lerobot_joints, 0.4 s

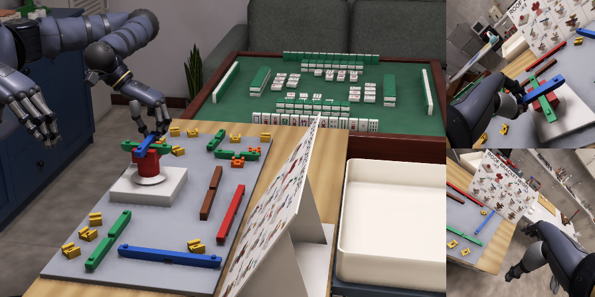R joints 92 77 -50 123 87 -99 43, 424 -334 329, 0 0 -100, 100 0 0, 96, tips 15 -12 123, 21 106 124, 4 106 125, -13 107 122, -28 104 102. L joints 89 46 -90 136 46 -91 93, 462 125 143, 12 -1 -99, -99 -6 -12, 11, tips 15 -32 124, 24 -58 126, 6 -58 125, -10 -43 56, -22 -42 51. Torso joints 607. Camera 1033 -1199 743, -26 87 -41, 96 28 -2
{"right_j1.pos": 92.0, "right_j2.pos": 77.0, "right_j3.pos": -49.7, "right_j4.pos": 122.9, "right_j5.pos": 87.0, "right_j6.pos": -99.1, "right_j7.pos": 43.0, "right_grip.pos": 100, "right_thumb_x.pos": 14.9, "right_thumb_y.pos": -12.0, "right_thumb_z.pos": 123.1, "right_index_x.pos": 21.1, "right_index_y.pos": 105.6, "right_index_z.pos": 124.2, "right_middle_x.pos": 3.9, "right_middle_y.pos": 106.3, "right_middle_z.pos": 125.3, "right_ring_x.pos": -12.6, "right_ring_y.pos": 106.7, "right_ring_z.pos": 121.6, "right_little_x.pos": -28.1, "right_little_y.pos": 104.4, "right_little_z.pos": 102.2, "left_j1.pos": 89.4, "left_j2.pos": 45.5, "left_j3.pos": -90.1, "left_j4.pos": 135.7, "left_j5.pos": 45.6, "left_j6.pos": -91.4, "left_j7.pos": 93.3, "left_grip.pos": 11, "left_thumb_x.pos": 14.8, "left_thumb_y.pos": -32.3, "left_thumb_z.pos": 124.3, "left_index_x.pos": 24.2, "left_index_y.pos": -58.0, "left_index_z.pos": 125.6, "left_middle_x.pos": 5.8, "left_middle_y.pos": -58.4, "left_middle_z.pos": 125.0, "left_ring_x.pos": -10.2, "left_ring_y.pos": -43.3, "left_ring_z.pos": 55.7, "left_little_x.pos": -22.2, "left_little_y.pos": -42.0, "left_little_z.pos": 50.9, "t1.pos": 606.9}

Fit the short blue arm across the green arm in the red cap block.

{"right_j1.pos": 92.0, "right_j2.pos": 77.0, "right_j3.pos": -49.7, "right_j4.pos": 122.9, "right_j5.pos": 87.0, "right_j6.pos": -99.1, "right_j7.pos": 43.0, "right_grip.pos": 100, "right_thumb_x.pos": 14.9, "right_thumb_y.pos": -12.0, "right_thumb_z.pos": 123.1, "right_index_x.pos": 21.1, "right_index_y.pos": 105.6, "right_index_z.pos": 124.3, "right_middle_x.pos": 3.9, "right_middle_y.pos": 106.3, "right_middle_z.pos": 125.3, "right_ring_x.pos": -12.6, "right_ring_y.pos": 106.7, "right_ring_z.pos": 121.6, "right_little_x.pos": -28.1, "right_little_y.pos": 104.3, "right_little_z.pos": 102.2, "left_j1.pos": 88.5, "left_j2.pos": 45.4, "left_j3.pos": -90.7, "left_j4.pos": 135.8, "left_j5.pos": 44.1, "left_j6.pos": -91.6, "left_j7.pos": 94.1, "left_grip.pos": 0, "left_thumb_x.pos": 17.1, "left_thumb_y.pos": -50.0, "left_thumb_z.pos": 118.3, "left_index_x.pos": 22.6, "left_index_y.pos": -48.6, "left_index_z.pos": 121.9, "left_middle_x.pos": 5.4, "left_middle_y.pos": -50.8, "left_middle_z.pos": 121.5, "left_ring_x.pos": -10.3, "left_ring_y.pos": -43.5, "left_ring_z.pos": 55.6, "left_little_x.pos": -21.8, "left_little_y.pos": -42.0, "left_little_z.pos": 50.8, "t1.pos": 606.9}
